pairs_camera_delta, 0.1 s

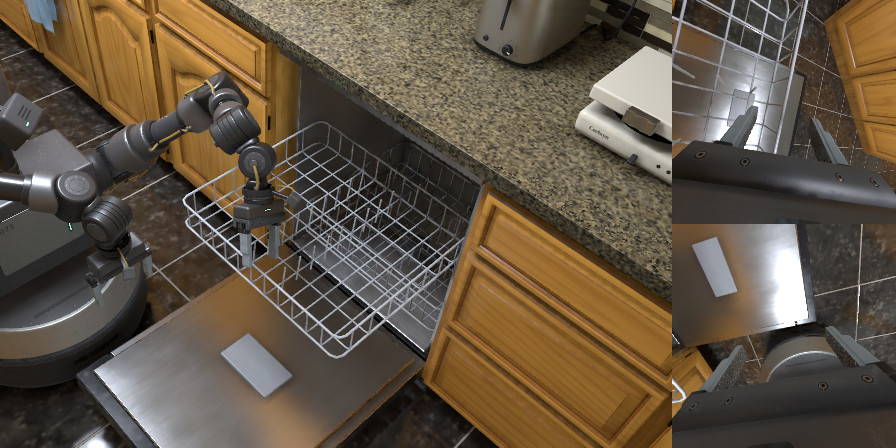R -459 133 1460, -8 68 73, -70 48 -52, 110. L -162 71 1447, 0 97 23, -62 19 -76, 70. Camera 1570, 8 -68 -73

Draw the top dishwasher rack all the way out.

R: position x=+0 y=+0 z=+0 | L: position x=+6 y=-21 z=-17 rotation rx=-2.7 ry=-0.9 rz=-0.8 grip=+14
